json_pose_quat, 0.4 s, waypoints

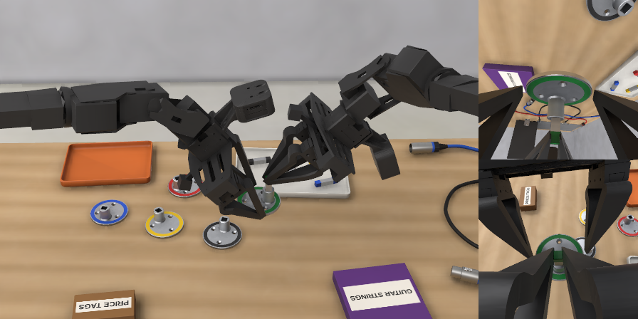R 393 -113 150, -19 68 -71, 96 27 -1, 7. L 386 -90 121, 20 -58 -79, 94 34 -1, 66. Camera -284 -191 685, 79 14 -60, 18 -98 0
{"right": {"position": [0.393, -0.113, 0.150], "rotation": [0.305, -0.561, -0.735, -0.227], "gripper": 0.007}, "left": {"position": [0.386, -0.090, 0.121], "rotation": [0.265, 0.542, 0.774, -0.191], "gripper": 0.066}}

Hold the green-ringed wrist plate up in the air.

{"right": {"position": [0.393, -0.113, 0.149], "rotation": [0.305, -0.562, -0.735, -0.227], "gripper": 0.002}, "left": {"position": [0.387, -0.092, 0.119], "rotation": [0.266, 0.543, 0.774, -0.191]}}
